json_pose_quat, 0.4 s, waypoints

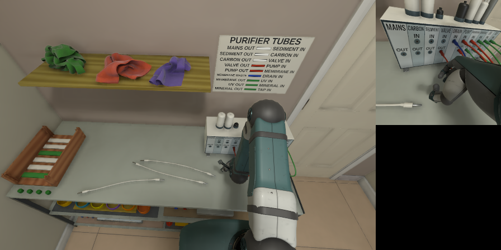R 506 -22 898, 24 40 -88, 74 -67 -10, 11, tips 17 29 106, 17 65 108, 6 43 74. Base. Head 2 48. Camera 19 176 1794, 67 2 -74, 4 -100 0
{"arm": {"position": [0.506, -0.022, 0.898], "rotation": [0.139, -0.891, -0.384, -0.196], "gripper": 0.011, "thumb": [0.017, 0.029, 0.106], "index": [0.017, 0.065, 0.108], "middle": [0.006, 0.043, 0.074]}, "base": [0.000, 0.000, 0.000], "head": [0.036, 0.839]}

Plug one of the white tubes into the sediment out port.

{"arm": {"position": [0.473, 0.046, 0.826], "rotation": [0.050, -0.798, -0.572, -0.185], "index": [0.018, 0.066, 0.108], "middle": [0.006, 0.044, 0.075]}}
